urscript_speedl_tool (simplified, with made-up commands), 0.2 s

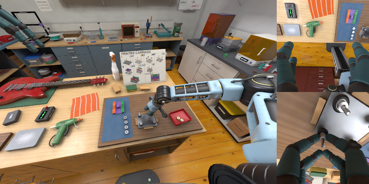R 82 525 347, -16 96 24, -82 1 -57, 9, tips 18 -13 131, 19 13 131, -19 7 129, -19 -7 129. L -372 97 282, 0 100 0, 98 0 17, 112, tips 19 66 131, 19 -66 131, -19 -66 131, -19 66 131. Base. Head -10 45. Camera 1448, 0 71 70, 100 0 0

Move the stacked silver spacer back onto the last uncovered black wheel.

right: speedl(in_tool([-0.024, -0.001, -0.078, 0.00, 0.00, 0.00]), a=5)
right: rq_move(202)
right: set_thumb([0.000, -0.047, -0.001])
right: set_index([0.000, 0.047, -0.002])
right: set_middle([0.000, 0.047, 0.004])
right: set_ring([0.000, -0.046, 0.004])
left: speedl(in_tool([0.000, 0.000, 0.000, 0.00, 0.00, 0.00]), a=5)
left: rq_move(0)
left: set_thumb([0.000, 0.000, 0.000])
left: set_index([0.000, 0.000, 0.000])
left: set_middle([0.000, 0.000, 0.000])
left: set_ring([0.000, 0.000, 0.000])
set_base([0.000, 0.000, 0.00])
set_head([0.00, 0.00])
